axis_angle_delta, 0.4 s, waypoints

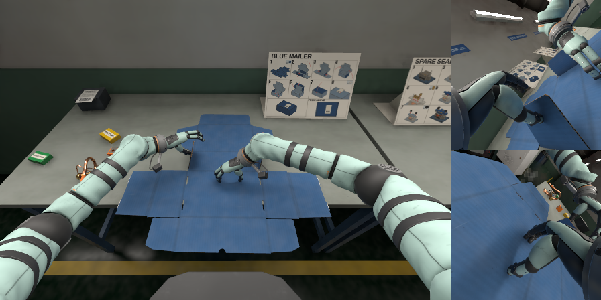R 469 -15 864, 1 1 -100, 1 100 1, 61, tips 13 1 104, 17 75 105, 3 75 104. L 571 115 939, 31 -53 -79, -40 68 -61, 60, tips 13 -3 105, 17 -76 105, 3 -76 105. Base. Head 0 45. Camera 99 1 1444, 67 0 -75, 0 -100 0

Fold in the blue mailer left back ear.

right position: -0.1 -0.3 -1.4; rotation: -0.99 0.03 -0.10 0.2; gripper: 4.7; thumb: 0.0 0.5 0.1; index: 0.0 -0.3 0.1; middle: 0.0 0.0 0.1
left position: 0.2 -4.0 -3.9; rotation: -0.42 0.62 -0.66 0.2; gripper: 6.0; thumb: 0.1 -0.1 0.0; index: 0.0 0.0 0.0; middle: 0.0 0.0 0.0
base: 0.0 0.0 0.0
